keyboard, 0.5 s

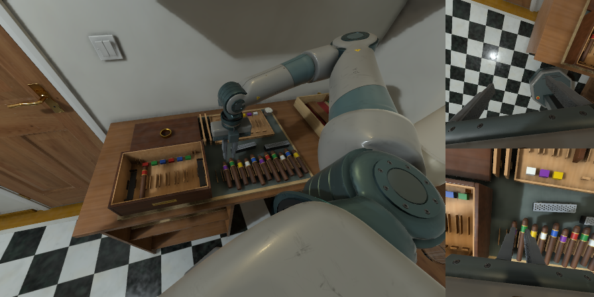R 27 517 392, -1 100 0, 98 1 21, 22. L -557 332 43, 0 100 0, 80 0 60, 128. Base. Head -37 50. Camera 1434, 0 77 64, 100 0 0

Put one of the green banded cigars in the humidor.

R> d5 f11 w1
